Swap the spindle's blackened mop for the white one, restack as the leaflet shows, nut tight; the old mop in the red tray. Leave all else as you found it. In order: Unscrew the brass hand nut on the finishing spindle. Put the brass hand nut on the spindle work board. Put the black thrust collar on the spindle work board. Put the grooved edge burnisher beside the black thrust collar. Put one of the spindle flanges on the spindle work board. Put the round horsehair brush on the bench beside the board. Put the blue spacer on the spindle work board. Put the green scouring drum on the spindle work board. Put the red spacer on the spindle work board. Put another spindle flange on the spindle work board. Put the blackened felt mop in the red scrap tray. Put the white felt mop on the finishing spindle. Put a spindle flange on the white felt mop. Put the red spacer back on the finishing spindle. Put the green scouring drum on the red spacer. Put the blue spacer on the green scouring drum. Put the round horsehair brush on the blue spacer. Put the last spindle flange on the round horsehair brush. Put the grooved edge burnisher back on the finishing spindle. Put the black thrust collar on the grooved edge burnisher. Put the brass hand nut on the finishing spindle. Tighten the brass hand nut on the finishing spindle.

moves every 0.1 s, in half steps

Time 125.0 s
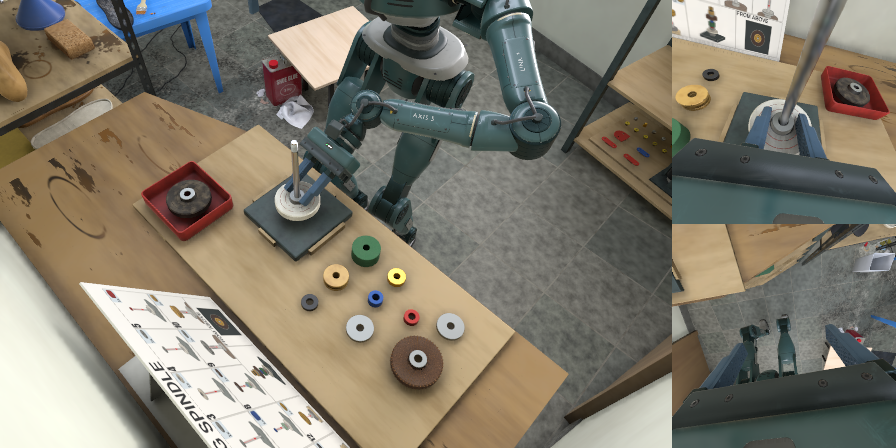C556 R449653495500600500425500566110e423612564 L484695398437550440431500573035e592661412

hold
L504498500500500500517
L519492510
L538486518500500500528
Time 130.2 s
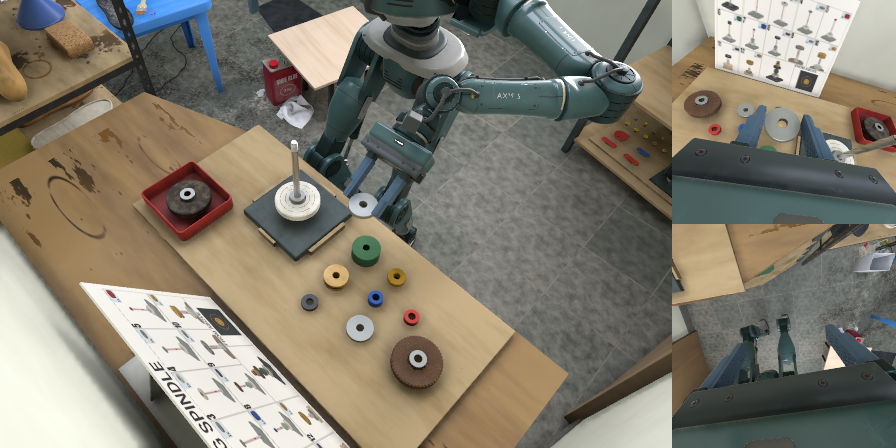C556 R449653495500600500425500566110e423612564 L514667373444550434424500565049e620643418

L429436563500512500500
L427440562500512500500
L425444564500510500500e427478472
L425454564500508500500
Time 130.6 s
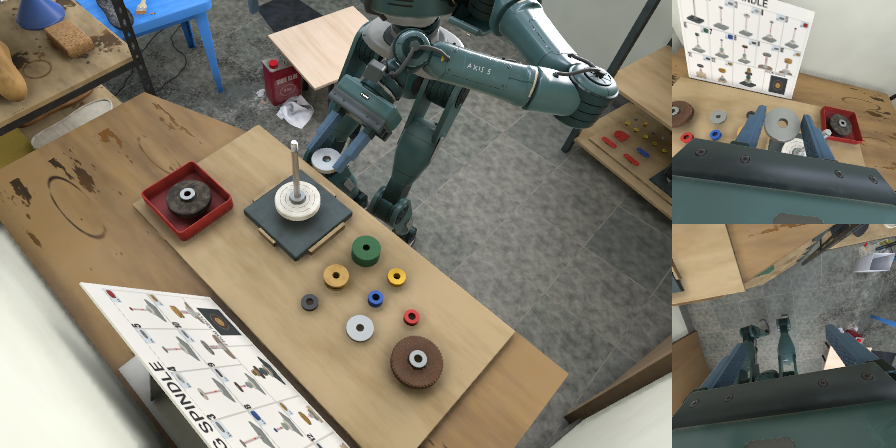C556 R449653495500600500425500566110e423612564 L498654386439550439430500571049e606641412

L429470563
L436490555500502502500
L458512536
L480528518
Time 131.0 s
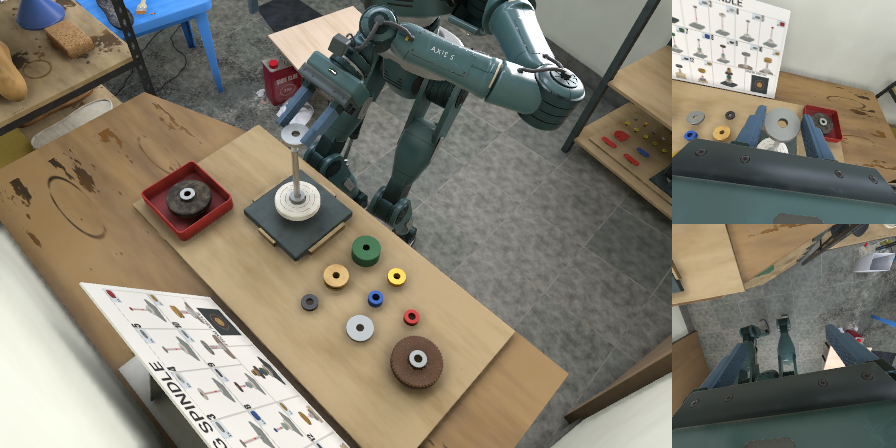C556 R449653495500600500425500566110e423612564 L485652397437550440431500572049e591639409

L493524507
hold
hold
hold
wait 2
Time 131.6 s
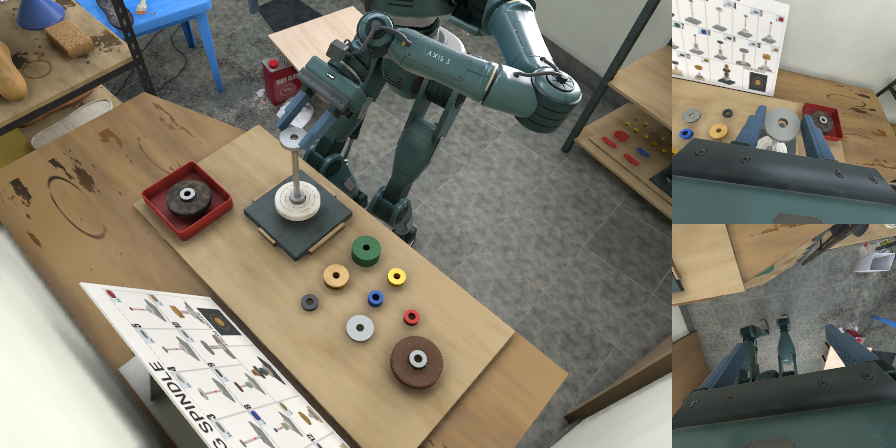C556 R449653495500600500425500566110e423612564 L484654398437550440431500572049e590641409

L498502500
L498508500
L500512500
L500512500
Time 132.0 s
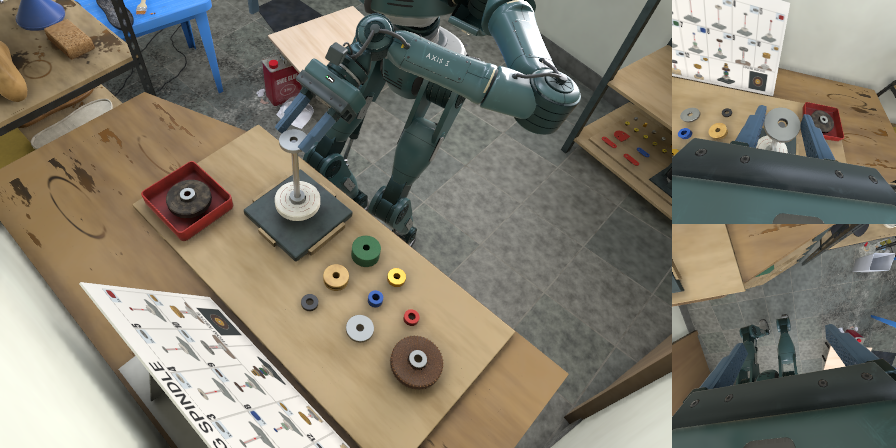C556 R449653495500600500425500566110e423612564 L484656398437550440431500572049e590641409

L500512500
L500512500
L500512500
L500510500
